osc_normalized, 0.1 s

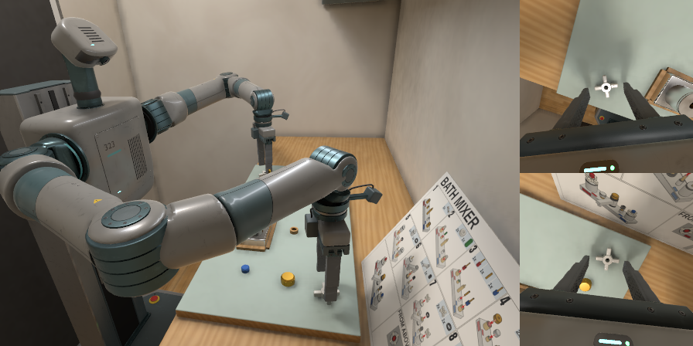R 699 -180 66, 0 0 -100, 26 -97 0, 73. L 431 388 66, 0 0 -100, 55 -84 0, 73. Base. Camera 713 -698 556, -25 87 -42, 97 25 -5

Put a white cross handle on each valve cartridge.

[0.005, -0.002, -0.047, 0.000, -0.006, 0.000, -0.14, 0.000, 0.002, -0.045, 0.000, 0.000, 0.000, -0.15, 0.000, 0.000, 0.000]
